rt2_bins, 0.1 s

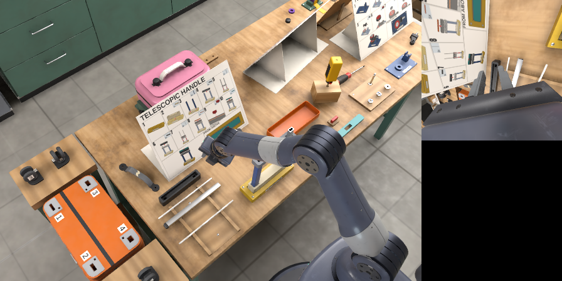R 651 96 983, 40 1 -92, -85 -38 -37, 31. Base. Camera 94 544 2189, 42 -35 -84, -64 -77 0

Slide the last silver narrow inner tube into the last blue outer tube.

0 122 132 116 130 143 115 183 128 128 128
